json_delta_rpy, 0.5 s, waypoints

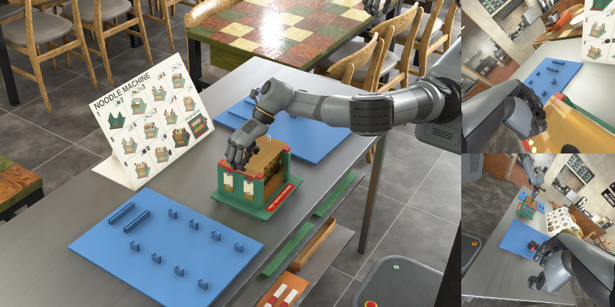R 467 -359 344, 0 -1 -100, 33 94 -1, 31, tips 17 23 123, 26 70 125, 6 70 125, -15 70 121. L 494 473 169, 0 1 -100, -29 -96 -1, 21, tips 16 -29 123, 25 -67 124, 6 -67 124, -14 -62 121. Base. Camera -262 1583 1172, 47 -66 -59, -81 -58 0

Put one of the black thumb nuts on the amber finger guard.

{"right": {"position": {"x": 0.3, "y": -0.4, "z": -0.1}, "thumb": {"thumb_x": -0.1, "thumb_y": 0.2, "thumb_z": 0.0}, "index": {"index_x": 0.1, "index_y": 0.1, "index_z": -0.5}, "middle": {"middle_x": 0.0, "middle_y": -0.4, "middle_z": -0.1}, "ring": {"ring_x": 0.0, "ring_y": -0.5, "ring_z": 0.0}}, "left": {"position": {"x": 0.8, "y": -2.9, "z": -1.1}, "rotation": {"roll": -0.1, "pitch": 0.5, "yaw": -58.2}, "grip": 0.07, "thumb": {"thumb_x": 1.8, "thumb_y": -10.4, "thumb_z": -2.8}, "index": {"index_x": -1.0, "index_y": 10.0, "index_z": -3.0}, "middle": {"middle_x": 0.0, "middle_y": 6.1, "middle_z": -2.1}, "ring": {"ring_x": -0.4, "ring_y": -0.5, "ring_z": 0.1}}, "base": {"forward": 0.1, "left": 0.0, "turn_left": 0.0}}
